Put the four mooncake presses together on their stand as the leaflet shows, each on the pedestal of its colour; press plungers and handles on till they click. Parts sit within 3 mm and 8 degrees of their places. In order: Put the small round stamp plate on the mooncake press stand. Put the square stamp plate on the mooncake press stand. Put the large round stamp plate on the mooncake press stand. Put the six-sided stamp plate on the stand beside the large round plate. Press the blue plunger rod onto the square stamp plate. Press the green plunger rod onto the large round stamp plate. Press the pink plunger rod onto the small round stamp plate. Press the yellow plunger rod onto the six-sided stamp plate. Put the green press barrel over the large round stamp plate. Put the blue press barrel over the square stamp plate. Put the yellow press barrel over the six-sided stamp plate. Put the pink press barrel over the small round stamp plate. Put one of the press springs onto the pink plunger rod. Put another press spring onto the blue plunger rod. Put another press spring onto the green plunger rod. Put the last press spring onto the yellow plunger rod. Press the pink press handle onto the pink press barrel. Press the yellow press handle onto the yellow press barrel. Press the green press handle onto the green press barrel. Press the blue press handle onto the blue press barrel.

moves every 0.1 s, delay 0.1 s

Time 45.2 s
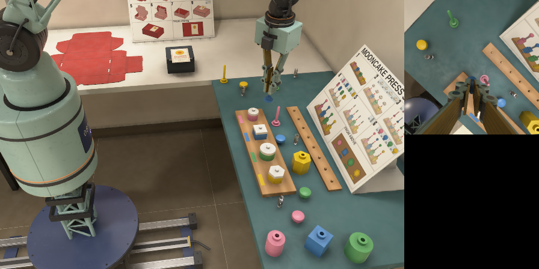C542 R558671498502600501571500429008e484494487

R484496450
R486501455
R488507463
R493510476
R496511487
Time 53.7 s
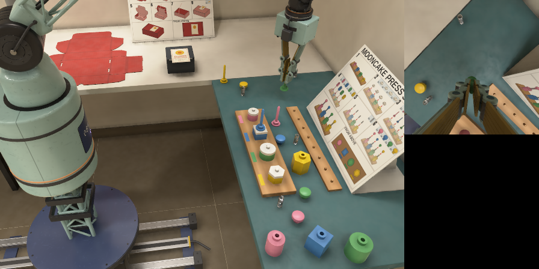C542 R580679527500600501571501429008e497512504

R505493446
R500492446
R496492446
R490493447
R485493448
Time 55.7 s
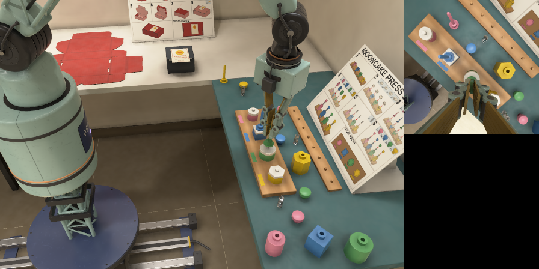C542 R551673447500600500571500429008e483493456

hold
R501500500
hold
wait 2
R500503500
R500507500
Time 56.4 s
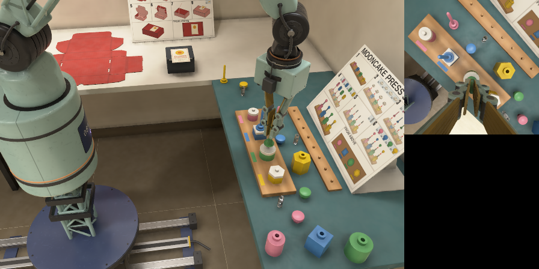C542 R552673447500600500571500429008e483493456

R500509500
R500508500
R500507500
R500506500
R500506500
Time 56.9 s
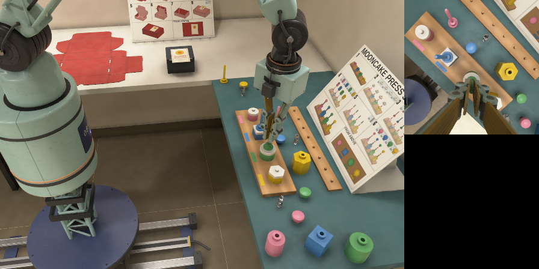C542 R552678447500600500571500429008e485495456

R500505500
R500505500
hold
hold
R500500500
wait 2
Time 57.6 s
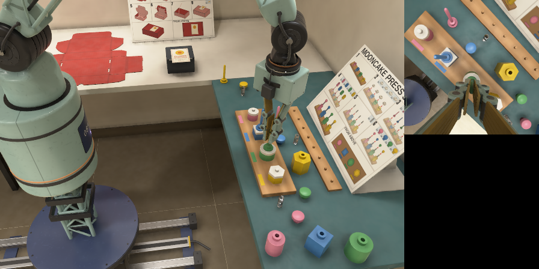C542 R552678447500600500571500429008e486496456

hold
hold
R500500500500500500515
hold
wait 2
R500499500
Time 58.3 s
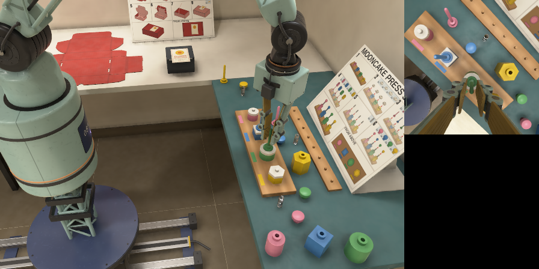C542 R552678447500600500571500429023e486496456

R500495500
R500488500
R500476500
R500469502
R502469507
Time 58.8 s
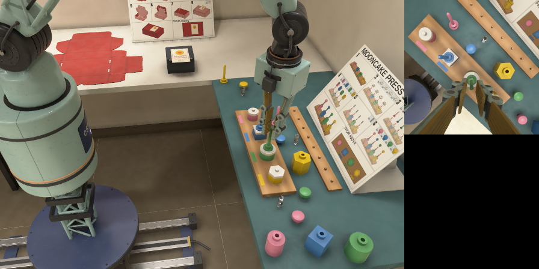C542 R552671447501600500571500429023e482493456

R505476514
R510485525
R513493535500500501508
R515501544
R517505548
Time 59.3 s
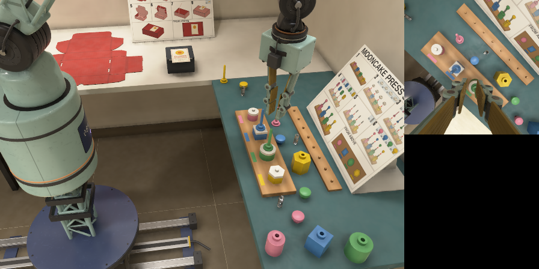C542 R556662460500600500570500429025e478488463

R517508549
R517511548
R515515544
R513518537
R510522527
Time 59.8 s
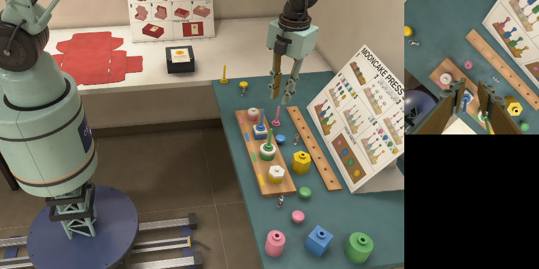C542 R564667485499600499570500429031e485494479

R507524519
R504521511
R501515504
R500507500
hold
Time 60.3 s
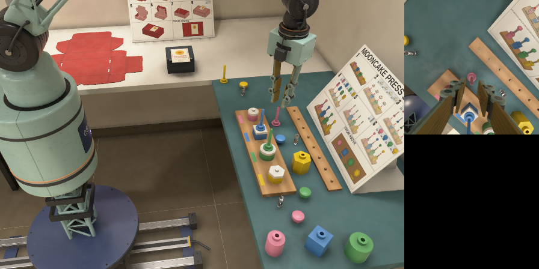C542 R567677492499600500571500429031e492502484

hold
hold
R500508501
R499516501
R500525500
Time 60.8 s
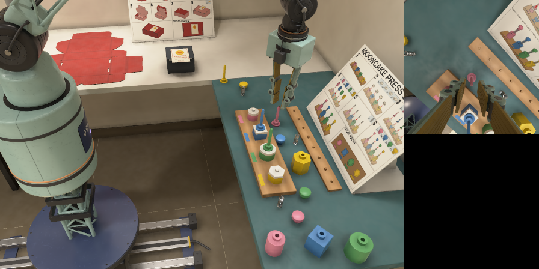C542 R567680492500600500570500429031e493503484

R500528500
R500525500
R500517500
R500507500
hold
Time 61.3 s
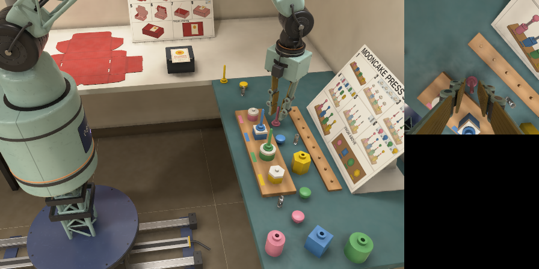C542 R567691492499600500571501429031e499510485

hold
R500499500500500499469
hold
R500500500
hold
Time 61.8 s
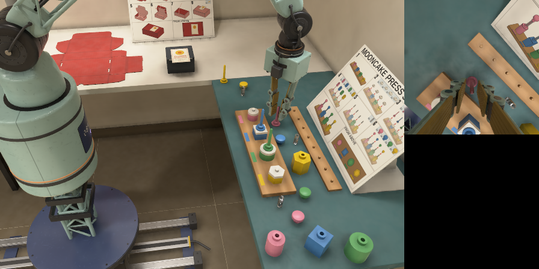C542 R567692492501600500571500429023e499510485

hold
hold
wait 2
R500494500
R499486500
R494477501
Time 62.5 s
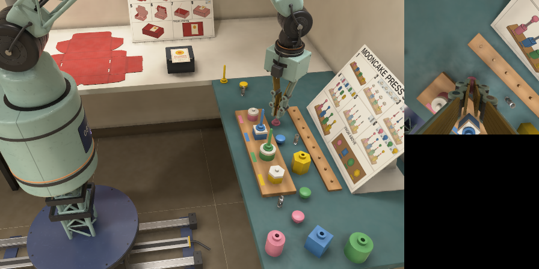C542 R567690492501600500570500429008e498510485

R489474501
R483472502
R478473503
R471476505
R468479505
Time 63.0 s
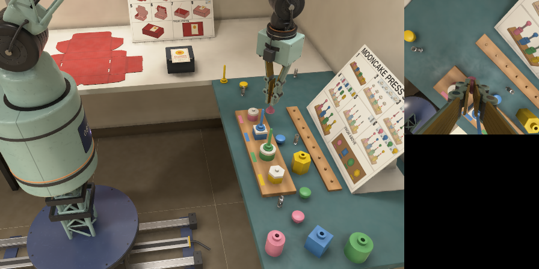C542 R558676493502600500571499429008e488498485

R470486504
R475494503
R485504502
R493509501
hold
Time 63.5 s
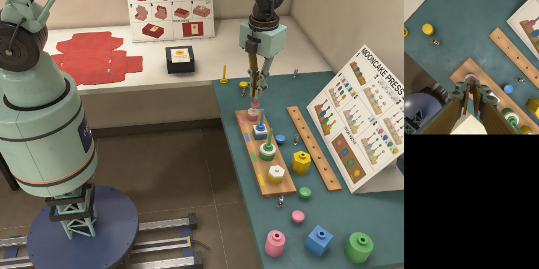C542 R546672495501600500570499429008e479489486

hold
R500500500
hold
hold
hold
R500503500
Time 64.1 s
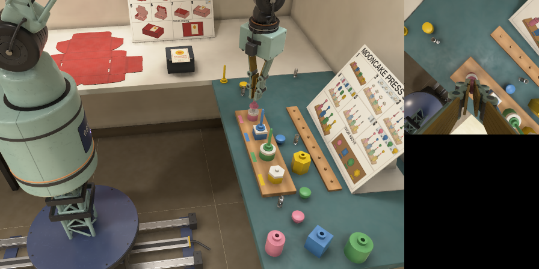C542 R545673495501600500570500429008e480490486

R500507500
R500508501
R500507501
R500506500
R500507499
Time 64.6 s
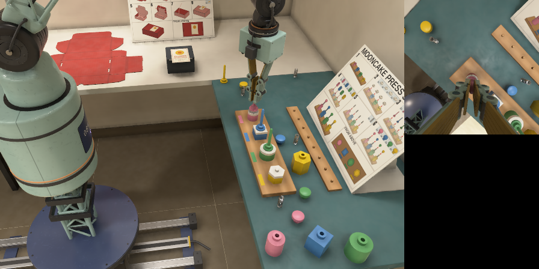C542 R545677495500600500571500429008e482492486

R500506500
R500506500
hold
hold
R500500500
hold
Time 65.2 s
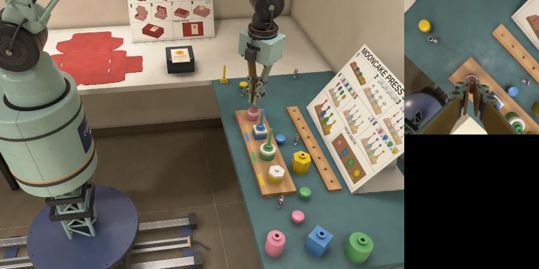C542 R545678495501600500570500429007e483493486

hold
hold
hold
R501500500500500500515
hold
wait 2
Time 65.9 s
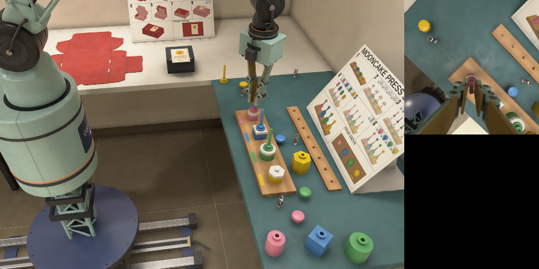C542 R546678495500600500570500429021e483493486

R499499500
R499494500
R500487500
R500475500
R499467503
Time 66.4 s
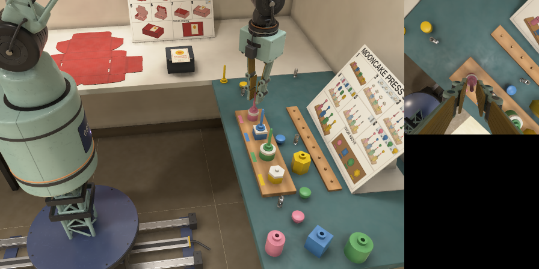C542 R545674495501600500570500429023e481492486

R496468510
R493477520500500501508
R490488534
R486496544
R484504550
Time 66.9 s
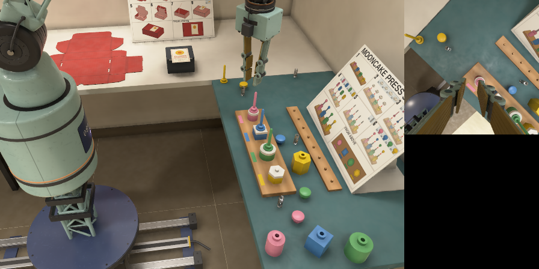C542 R542662506501600500570500429031e471483490

R483507550
R484509551
R483510551
R483510551
R483510551
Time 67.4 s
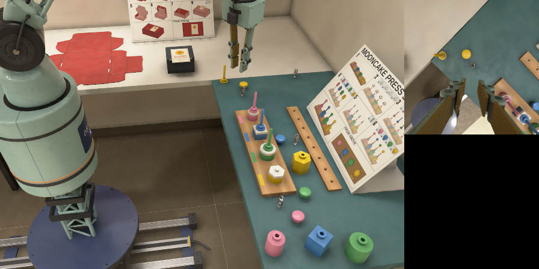C542 R532666533501600499570499429031e468485507

R484511551
R485513549
R486516543
R488518534
R493517521
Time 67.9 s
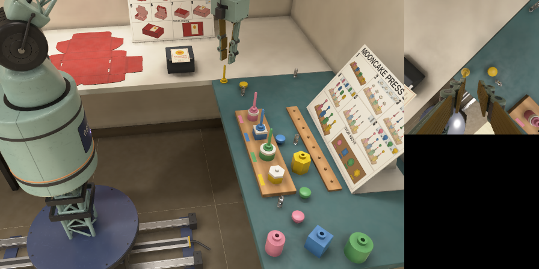C542 R524673558500600498571499429031e466490525

R497514510
R500507503
hold
hold
hold
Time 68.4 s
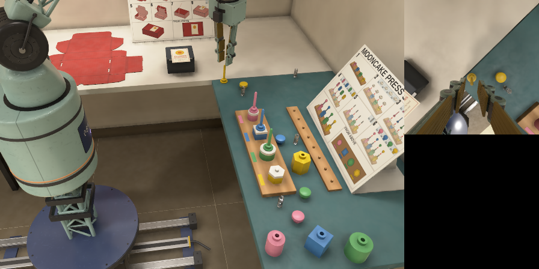C542 R522677562500600500570500429031e468493530

R500508500
R500516500500499500500
R500525500
R500529500
R500525500500500500500
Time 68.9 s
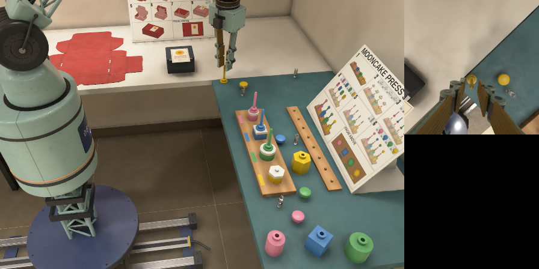C542 R522685562500600500571500430031e471497532

R500517500
R499507500
hold
R500500500
R500499499500500500469
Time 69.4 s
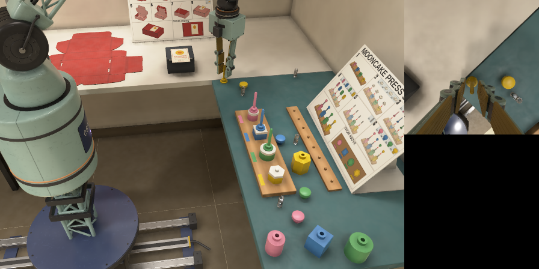C542 R522692562500600500571500430031e476503534

R500500500
hold
hold
hold
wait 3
R500493499
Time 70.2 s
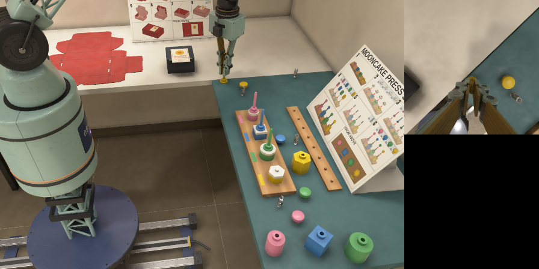C542 R522692562500600500571500430008e476502534

R500485496
R498478485
R497477472
R495480459
R494485451
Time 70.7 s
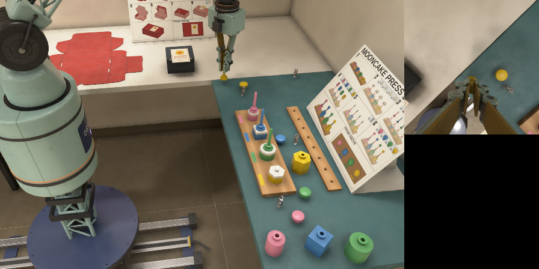C542 R522684556501600500571500430008e472495528

R494491446
R494493445
R494495445
R494495445
R496496444
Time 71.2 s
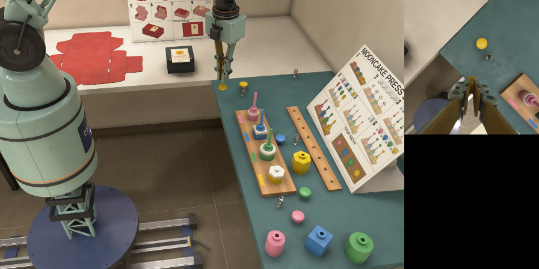C542 R519678528500600502571501430008e471487509

R499495444
R502495445
R504495445
R507495445
R510495445
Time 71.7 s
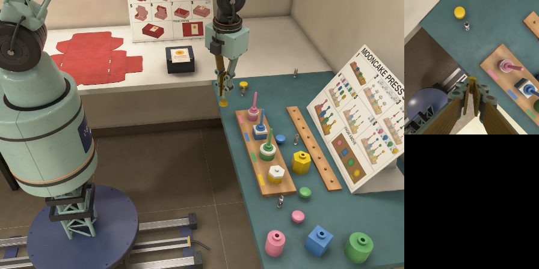C542 R519675498500600502571501430008e471483488

R514495446
R517495447
R521495448
R523495449
R526495450
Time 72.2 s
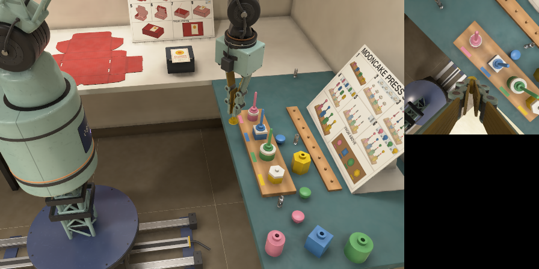C542 R527672470499600502571502430008e472483469

R528495451
R529496452
R530496452
R531496452
R530498453
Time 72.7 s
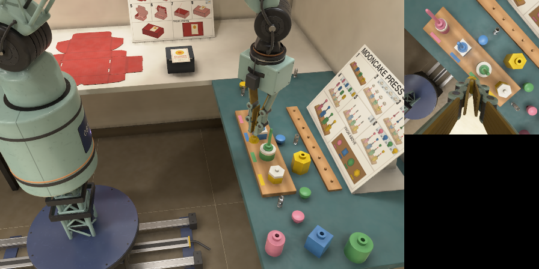C542 R541669444499600502571502430008e476487454

R527503458
R523508464
R516512476
R509512488
R503508496
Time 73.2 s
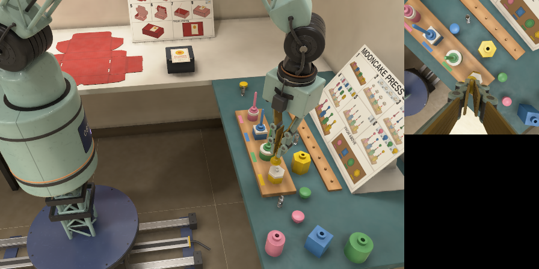C542 R554671424498600502571502430008e483496442

hold
hold
hold
hold
hold
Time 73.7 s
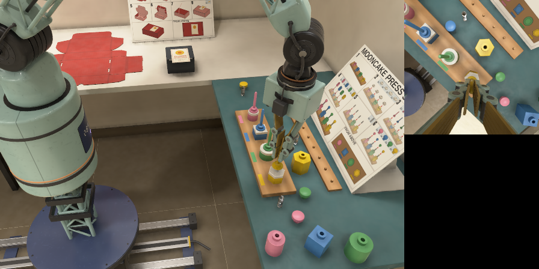C542 R555673423500600500571500430008e484496442

R501503500
R501507500
R501508500
R501507500
R500507500
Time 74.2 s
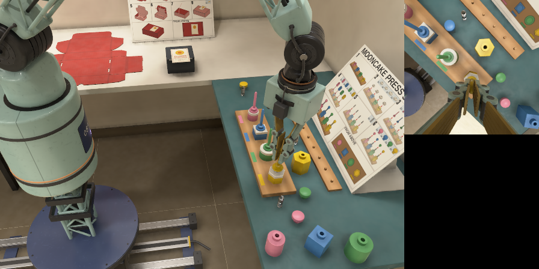C542 R555676423499600500571500430008e485498442

R500508500
R500507500
R500505500
hold
hold
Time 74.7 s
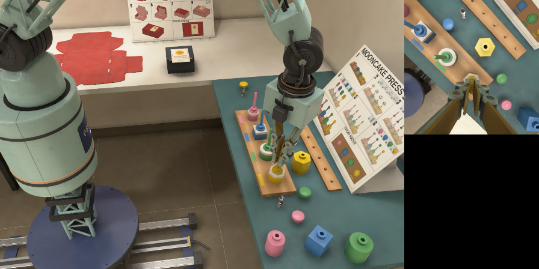C542 R555678423500600500571500430008e487500441

R500500500
hold
hold
hold
R500500500500500500515
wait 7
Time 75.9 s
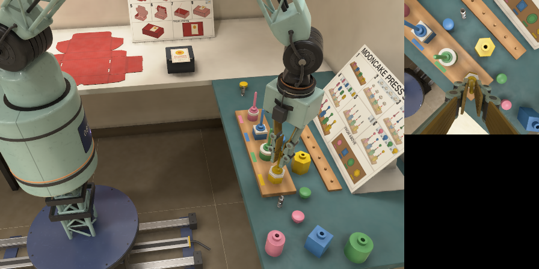C542 R555678423500600500571500430021e486499441

R500498500
R500493500
R500484500
R500472500
R502467496
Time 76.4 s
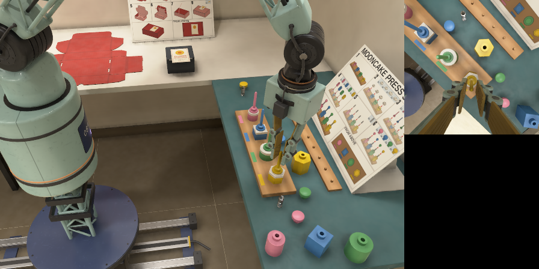C542 R555673423500600500571500430023e485497442

R507470489
R514481479500500501540
R523492468500500501540
R529502459500500500540
R532509455500500500540
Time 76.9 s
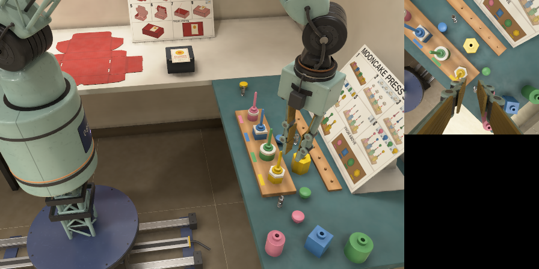C542 R563662412500600500571500430035e481494439

R532512454500500500532
R532514454
R532514454
R531514455
R531514455
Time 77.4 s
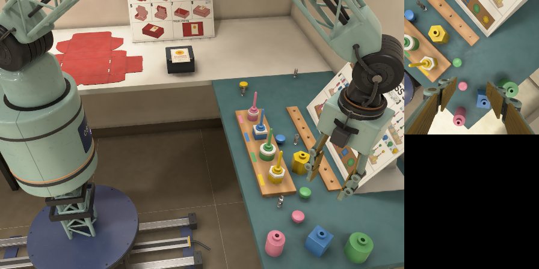C542 R580668388498600501571503430073e492512424

R532516454
R530518457
R526522463
R520522471498500497500
R513519482
